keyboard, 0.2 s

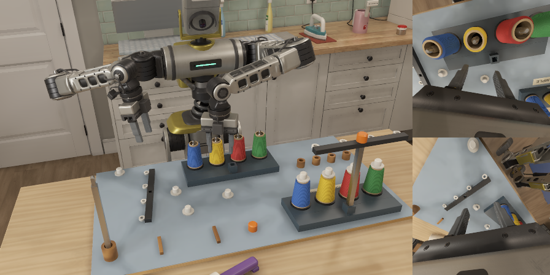R -224 577 1046, 15 99 -4, 29 0 96, 56. L 19 640 1039, 0 100 0, 98 0 -19, 56. Base. Camera 1652, -2 50 87, 100 4 0

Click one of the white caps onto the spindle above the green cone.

L> d8 f26 s39 q4
